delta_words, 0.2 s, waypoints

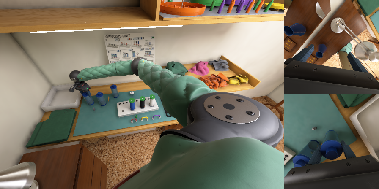R -489 699 651, 0 100 1, -96 0 27, 59. L -637 323 -115, 1 100 0, 73 0 68, 110. Base. Head -43 46. Camera 836, 1 73 69, 100 -1 0

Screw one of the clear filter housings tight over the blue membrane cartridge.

R right 1 up 41 tipaway 0 close 8 L right 0 B500500500 E501500
